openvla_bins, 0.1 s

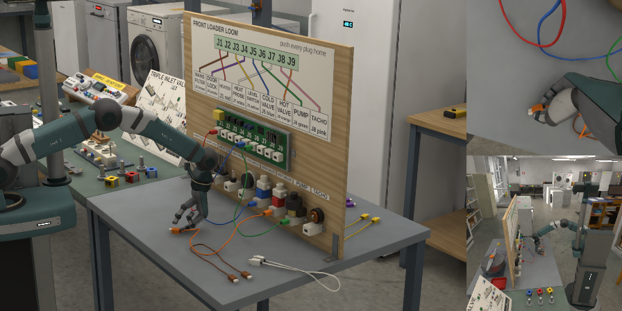R -171 223 2291, -73 68 -2, 61 67 42, 11, tips 15 29 124, 15 66 126, 7 44 66. Base. Camera 995, -1 -94 -33

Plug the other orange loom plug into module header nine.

128 128 128 128 128 128 25 128 128 128 128 128 128 128 126 130 128 128 128
